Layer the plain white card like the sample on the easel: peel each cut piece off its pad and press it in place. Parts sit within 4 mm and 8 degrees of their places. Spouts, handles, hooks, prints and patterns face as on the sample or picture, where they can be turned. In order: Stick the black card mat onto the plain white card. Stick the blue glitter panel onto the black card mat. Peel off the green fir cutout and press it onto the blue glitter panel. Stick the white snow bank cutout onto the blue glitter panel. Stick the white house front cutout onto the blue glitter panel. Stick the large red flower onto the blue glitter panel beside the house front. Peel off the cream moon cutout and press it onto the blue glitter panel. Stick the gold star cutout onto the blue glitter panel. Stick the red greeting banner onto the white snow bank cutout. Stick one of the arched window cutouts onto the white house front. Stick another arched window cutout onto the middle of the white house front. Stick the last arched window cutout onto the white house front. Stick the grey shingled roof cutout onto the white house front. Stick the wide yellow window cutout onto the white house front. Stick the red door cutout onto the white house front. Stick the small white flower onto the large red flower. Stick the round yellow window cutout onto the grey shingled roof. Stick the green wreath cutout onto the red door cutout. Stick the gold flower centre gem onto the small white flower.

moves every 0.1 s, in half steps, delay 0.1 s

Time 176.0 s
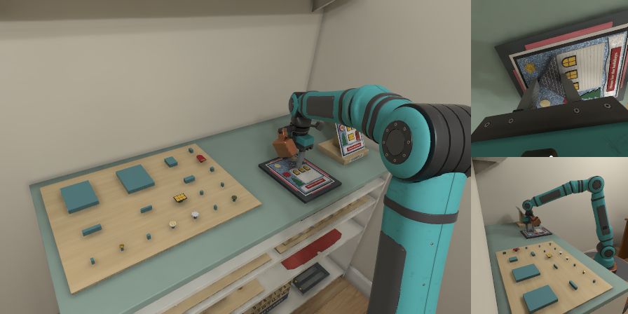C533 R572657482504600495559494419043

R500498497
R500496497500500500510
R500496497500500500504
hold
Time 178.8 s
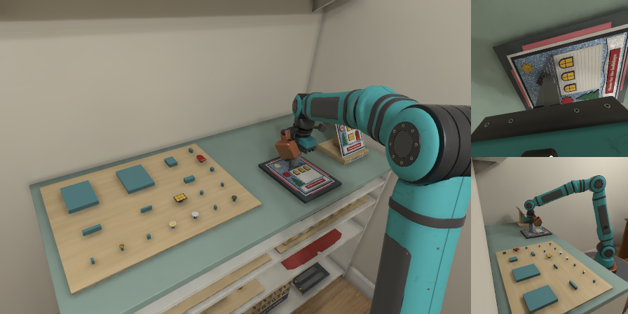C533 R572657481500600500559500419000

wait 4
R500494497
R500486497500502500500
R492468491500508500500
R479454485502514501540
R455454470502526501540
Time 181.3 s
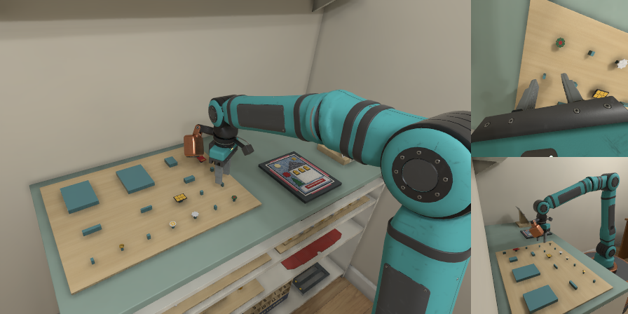C533 R502649439501600500455500411046

R383504430501550502500
R392506436501548502500
R408506444498548501500
R431504457498540501500
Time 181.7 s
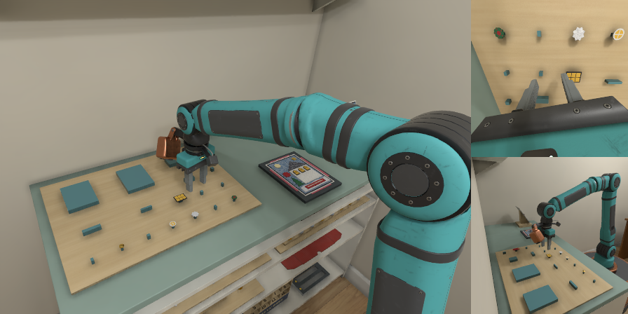C533 R483650428501600500432501427046

R452502469499530501500
R472500480501518501500
hold
R495498496
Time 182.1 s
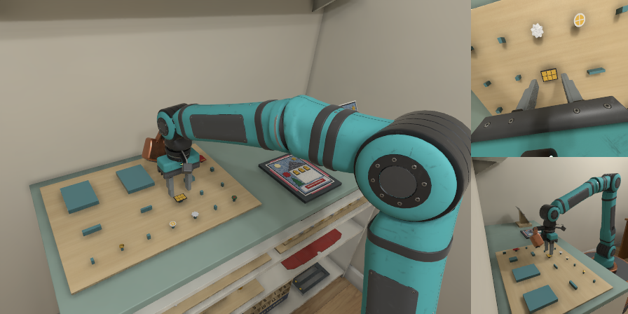C533 R475651423500600500421500439046

hold
hold
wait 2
R506506499
R510514500
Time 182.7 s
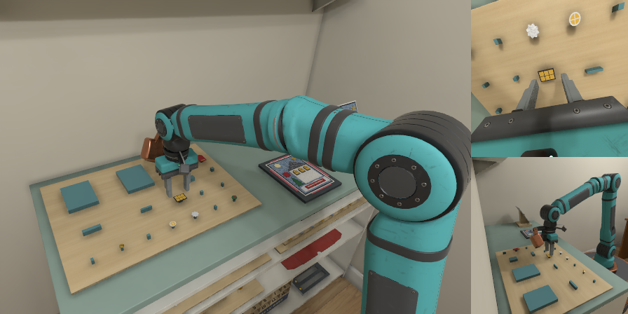C533 R474651423500600500420500440046

R510522500
R508524499
R504522498
R501516498
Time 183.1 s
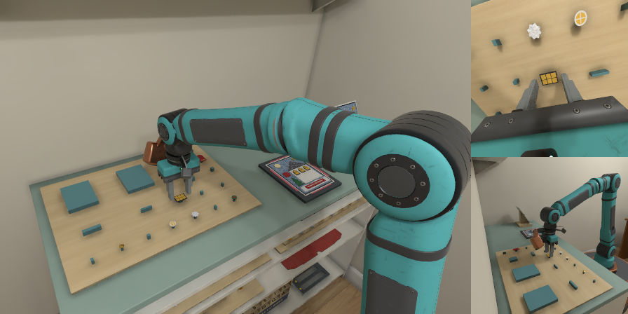C533 R476655423500600500420500440046

hold
hold
R501500498
hold
R501498498
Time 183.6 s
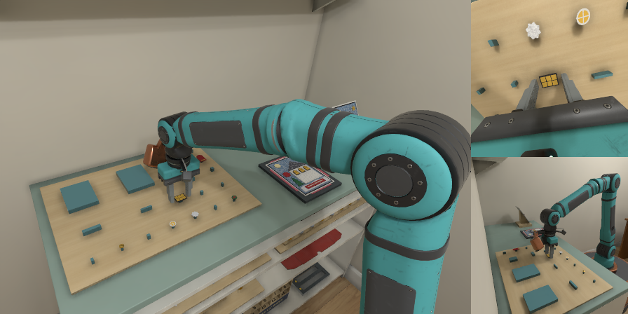C533 R476656423500600500420500440046

hold
R501496498499500502486
hold
hold
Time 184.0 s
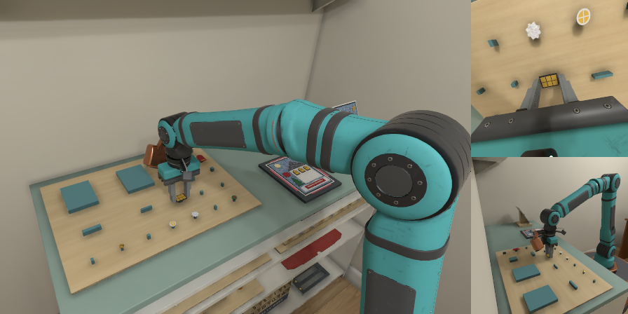C533 R476656424500600500420500440033

R501498498500500500500
R501494498
R501488498
R506476499
R515462504
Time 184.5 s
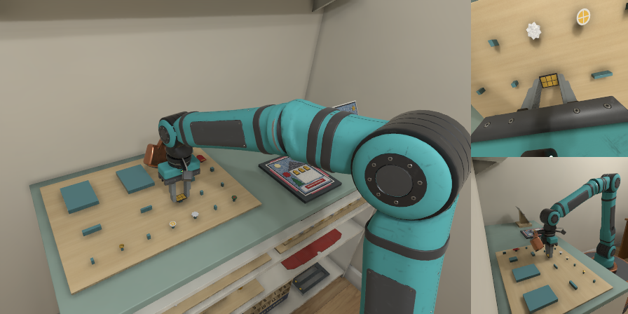C533 R476656424500600500420500440033

R536456512
R561460522
R587472531
R607486538
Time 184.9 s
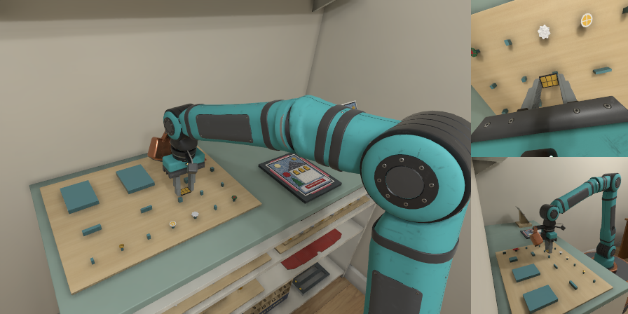C533 R480650425500600500420500440033

R617494544
R625496544
R626498545
R628498547
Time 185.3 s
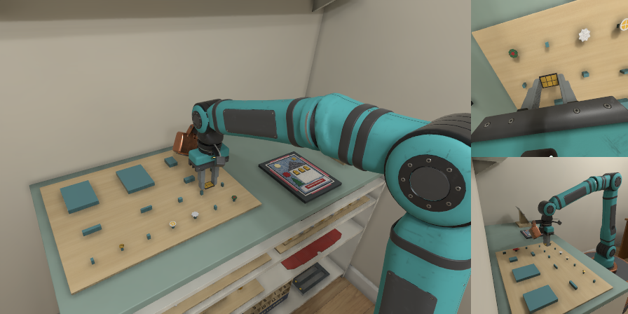C533 R498649432499600499420499440033

R628498547
R629498545
R627498544
R627496544
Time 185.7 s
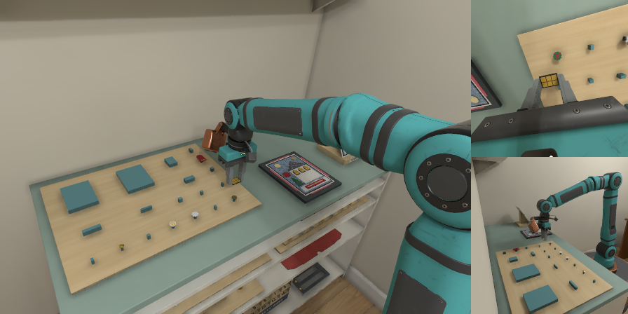C533 R522649441499600499420499440033

R626498546
R628498547
R628498547
R628500547501502498500
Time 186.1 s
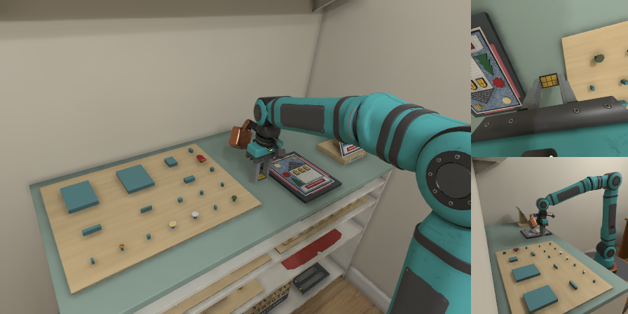C533 R543649449499600500420499440033

R626504546
R626510545
R620516543
R608518539
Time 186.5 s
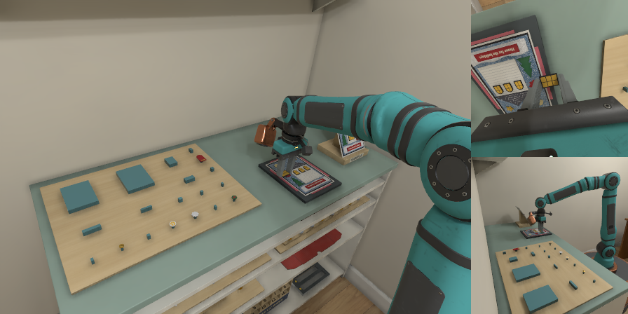C533 R563650457499600500420499440033

R589516531
R565512523
R542506514
hold
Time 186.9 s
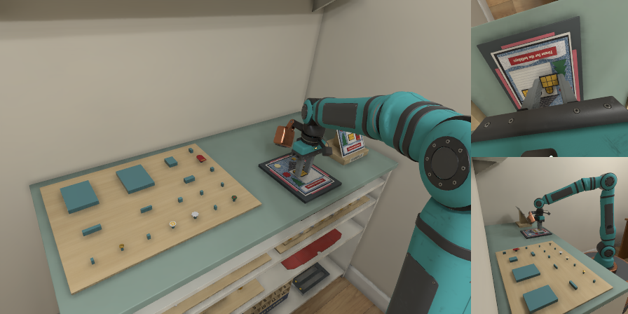C533 R577653462499600500420499440033

R510498500
hold
hold
hold
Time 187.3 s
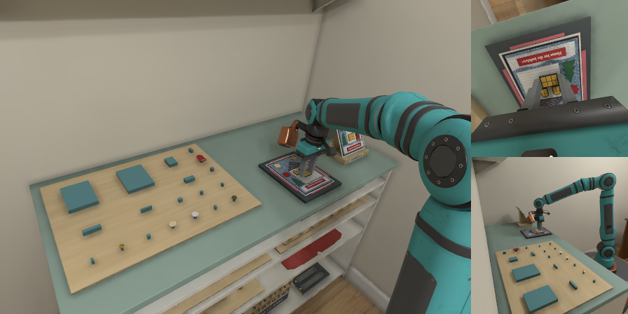C533 R579653463500600500420500440033

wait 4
R501508498
R500518500
R500522500
R500518500
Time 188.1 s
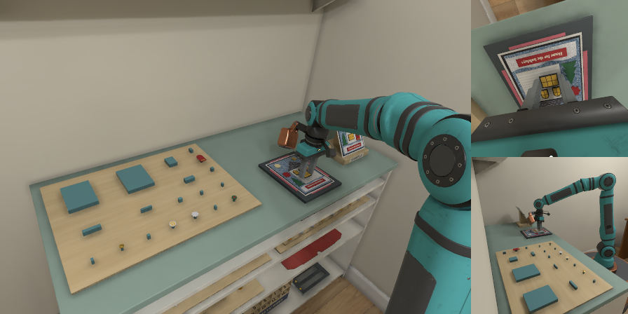C533 R579655463500600500420500440033

R501510498
hold
hold
hold
R500498497500500500503
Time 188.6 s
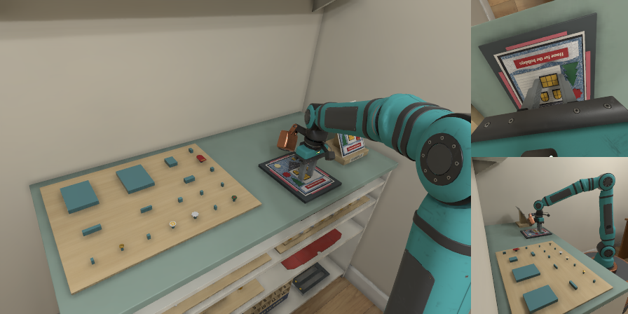C533 R579657463500600500420500440033

hold
R500494497
R501484498
R501480498
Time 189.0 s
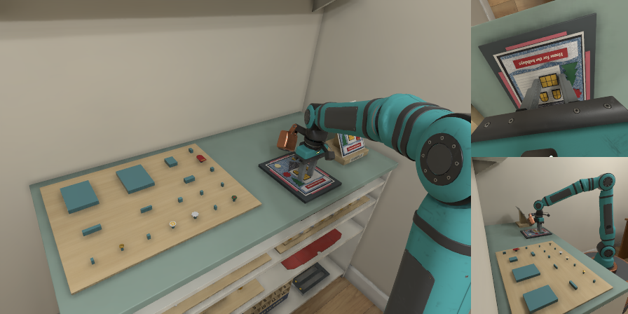C533 R579657463500600500420500440036

hold
hold
hold
R501496498500500500463
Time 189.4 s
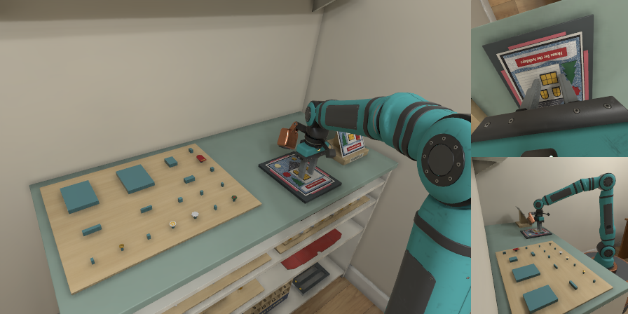C533 R579655463500600500420500440036

hold
hold
hold
hold
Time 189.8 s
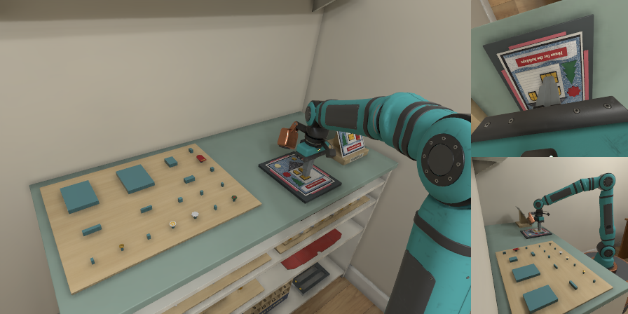C533 R579655463500600500420500440000

hold
R501502496
R501510496
R500514497
R501510498
R501504498
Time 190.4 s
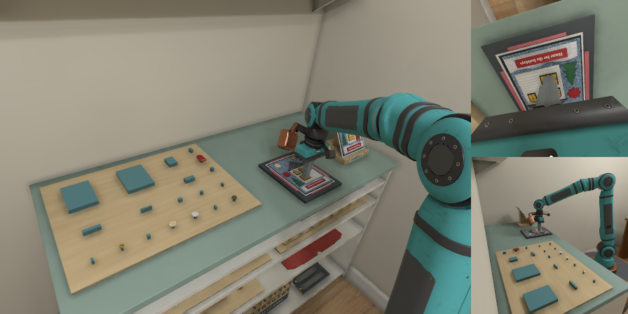C533 R579657463500600500420500440000

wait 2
R501496498
R498488499
R490470500
R473452503500500500536
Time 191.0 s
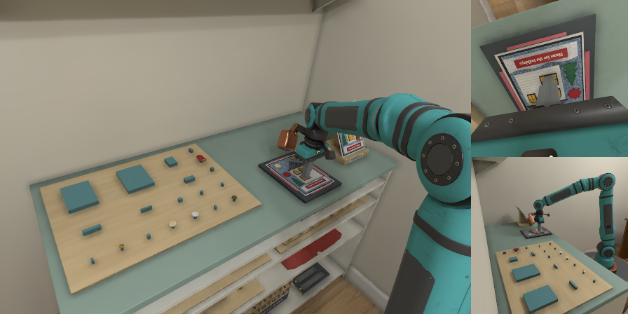C533 R579656463500600500420500440000

R446452505
R420462510
R391478516
R374488519
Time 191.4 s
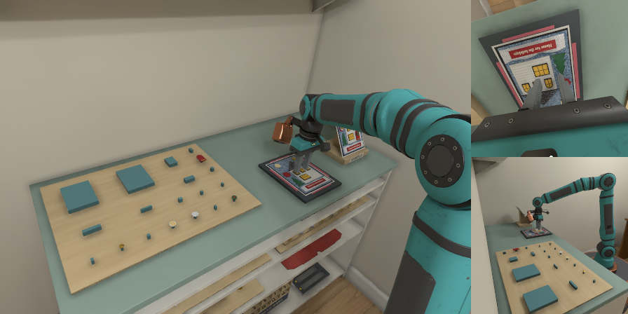C533 R572650464500600500420500440036

R363496520
R359496520
R359498520
R359498520
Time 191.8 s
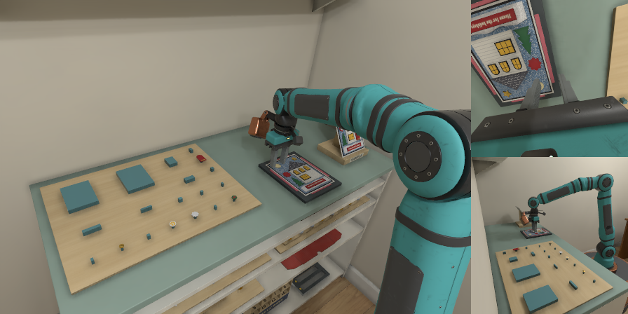C533 R548649468500600499420500440036

R359498520
R359498520500498500500
R359498520
R359500520
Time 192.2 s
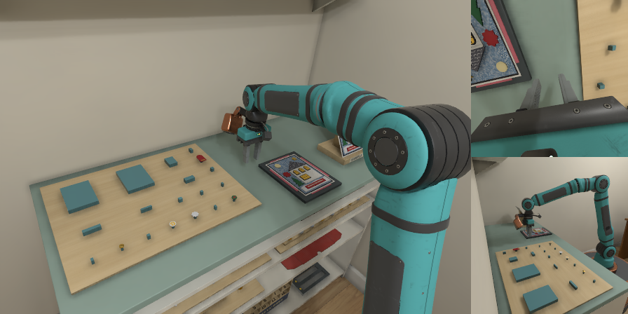C533 R525649472501600499420500440036

R358502519
R360504520
R371506519
R389506515
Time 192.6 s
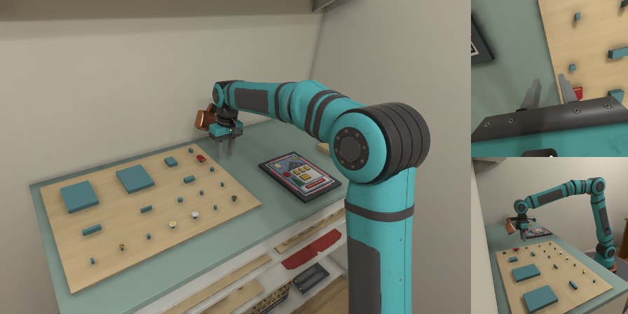C533 R501650476501600499420500440036

R417506511
R444502505
R468500503
hold
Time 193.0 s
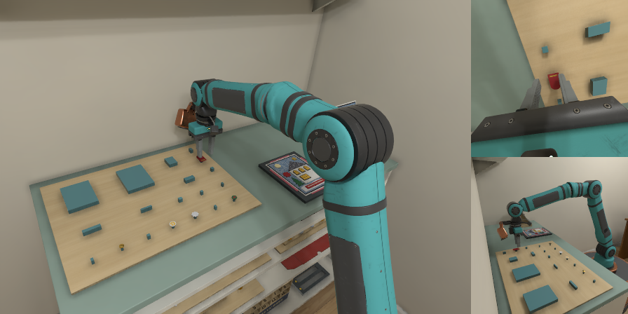C533 R488651478501600499420500440036

hold
R498498499
hold
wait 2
R499504502502500501500
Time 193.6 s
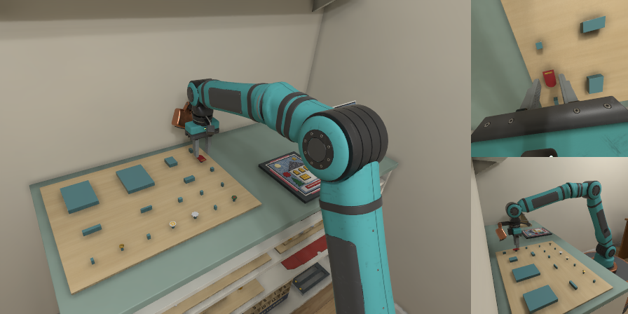C533 R486651478500600499420500440036

R496512505
R496520505
R496522502
R498518499
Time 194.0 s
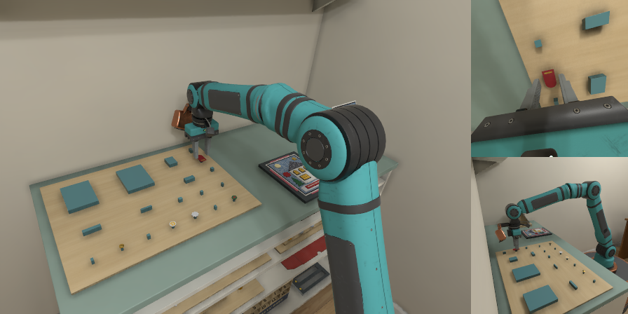C533 R485654479500600500420500440036

R500514497
hold
hold
hold
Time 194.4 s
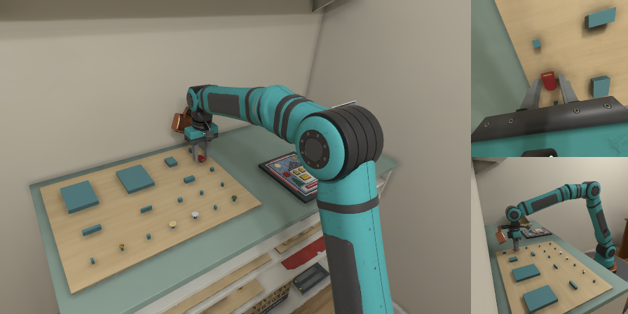C533 R485656479500600500420500440036

hold
R501496498500500500486
hold
hold
R501498498500500500497
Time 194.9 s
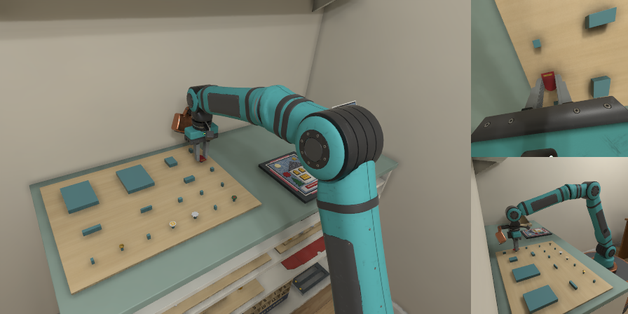C533 R485656479500600500420500440023

R501494498
R500488497
R505476496
R516460495
R540454493
R567458491
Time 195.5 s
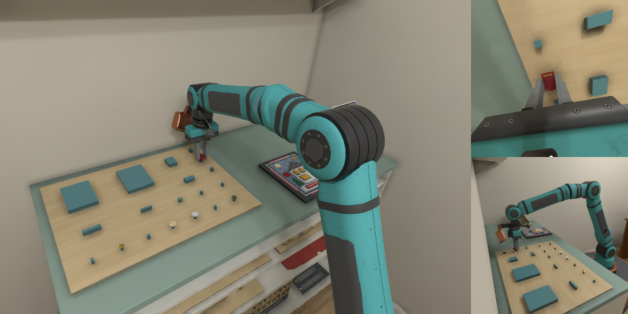C533 R487653479500600500420500440023

R594472488
R618484487
R632494485
R639496482
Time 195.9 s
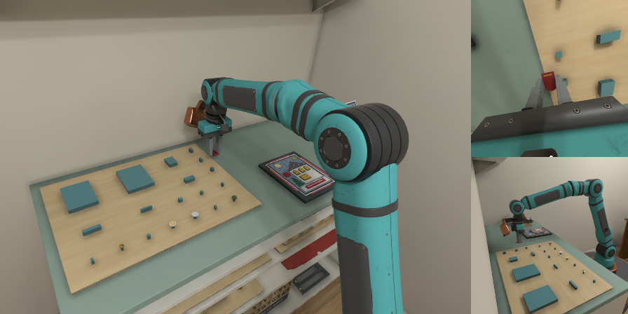C533 R502649477500600500420500440023

R639498482
R640496483
R640496483
R640496484
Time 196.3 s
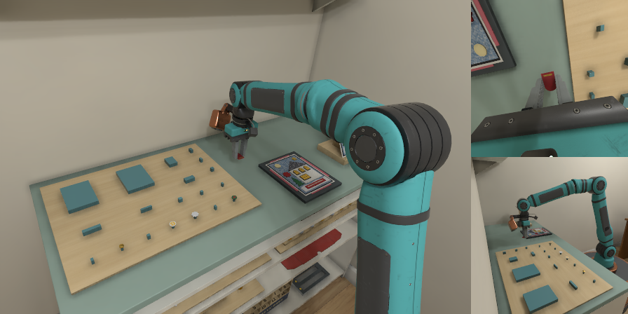C533 R525649475499600500420499440023

R640496481
R640498481
R642498482
R640500484
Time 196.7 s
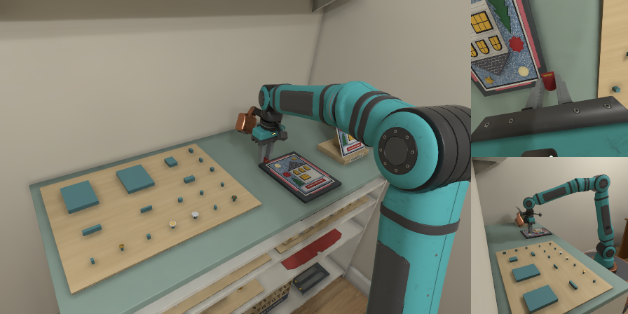C533 R545648473499600500420499440023

R640504484
R639510482501502498500
R633514483
R619516485
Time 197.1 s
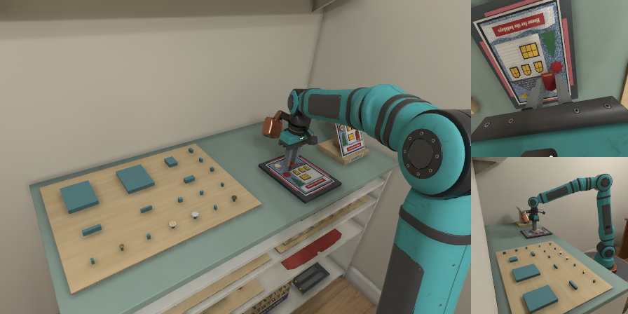C533 R568650470499600500420499440023

R597516488
R570512490
R545506494
R524500495
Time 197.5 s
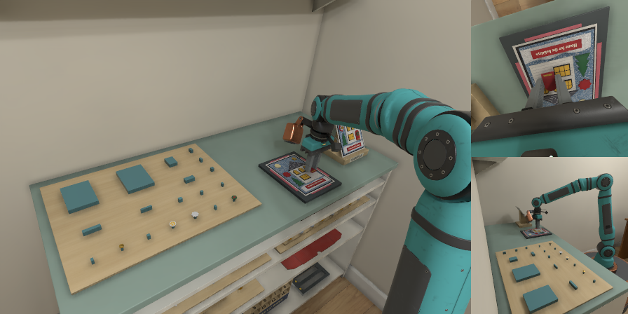C533 R586653468500600500420500440023

R512498497
hold
hold
hold
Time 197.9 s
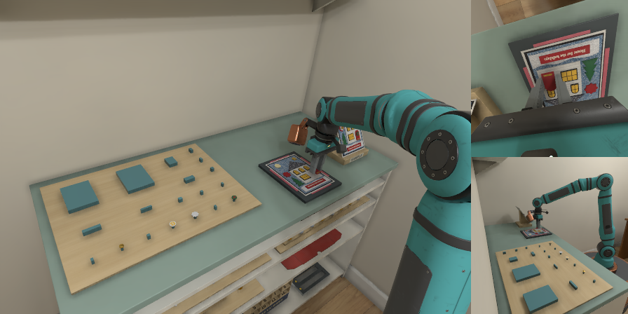C533 R589653468500600500420500440023

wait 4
R498508499
R498518499
R498522499
R500518497
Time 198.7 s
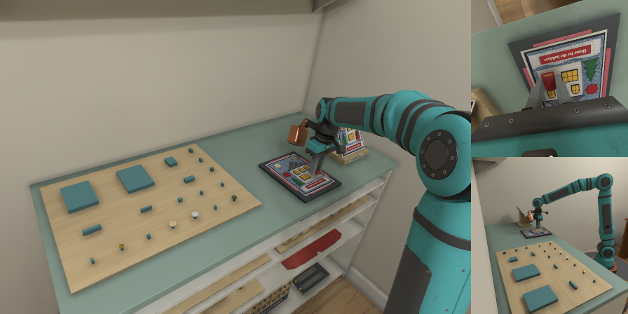C533 R589655468500600500420500440023

R500510497
hold
R501500498
hold
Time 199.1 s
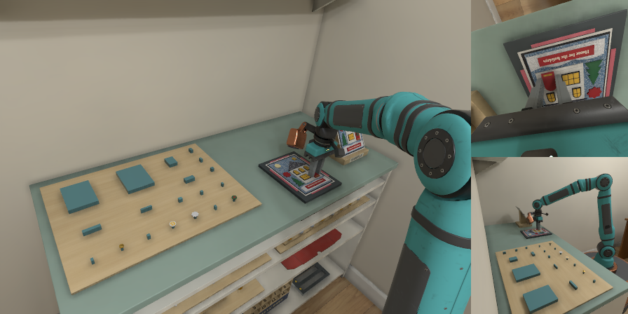C533 R588657468500600500420500440023

hold
R501498498500500500503
hold
R500492497
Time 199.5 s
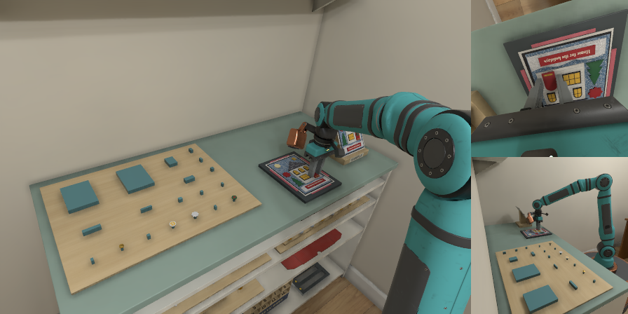C533 R589657468500600500420500440026

R500484497
R500480500
R499484502
R499490502
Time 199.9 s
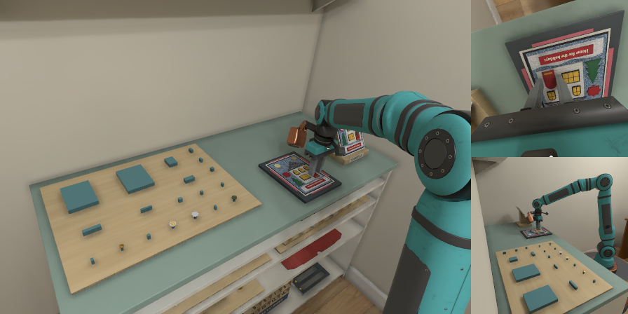C533 R588655469500600500420500440026

hold
hold
R501496498500500500474
hold
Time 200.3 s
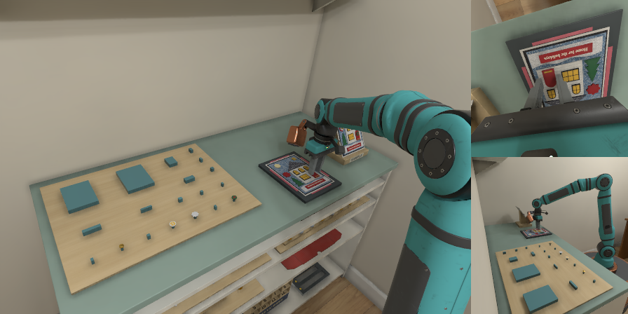C533 R588655469500600500420500440026

hold
hold
R500500497
R500506497
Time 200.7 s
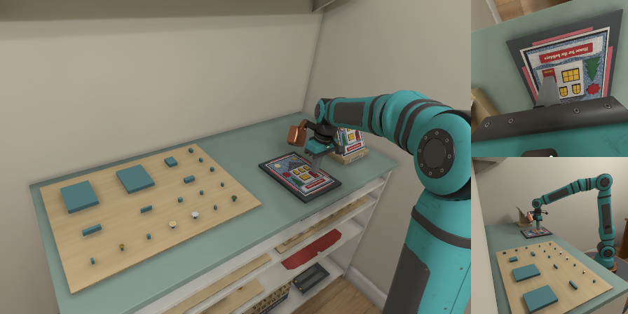C533 R588655469500600500420500440000

R500514497
R501514498
hold
hold
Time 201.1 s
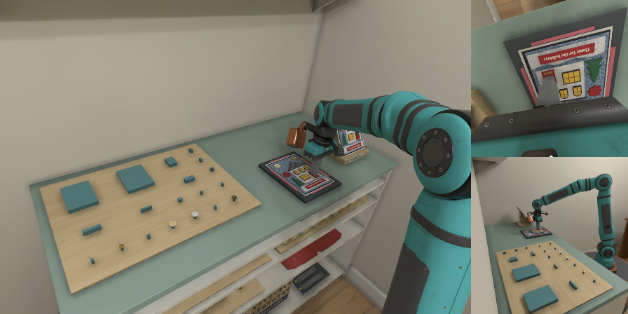C533 R588657469500600500420500440000

hold
R501496498
R500486497
R490468493500504500500
R478452483500508500532
R454452468500514500500
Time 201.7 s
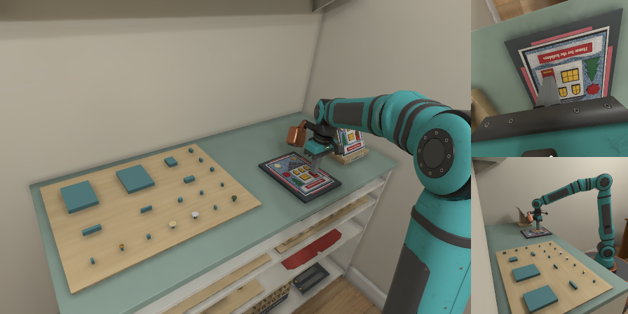C533 R587653468500600500419500442005

R432462454502518501500
R408478439502522501500
R394488429500524500500
R385494423500526500500
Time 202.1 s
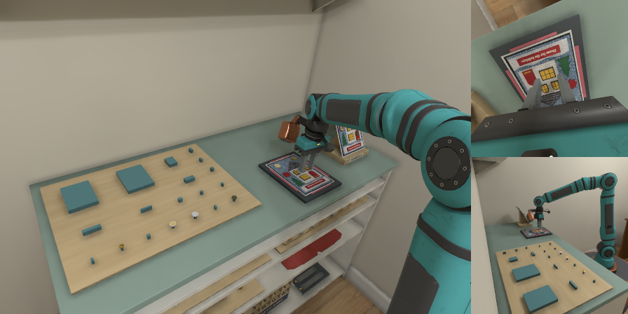C533 R574649460500600500413500451032

R381496422500526500500
R381498421499524502500
R379498422499524502500
R379498421499524502500
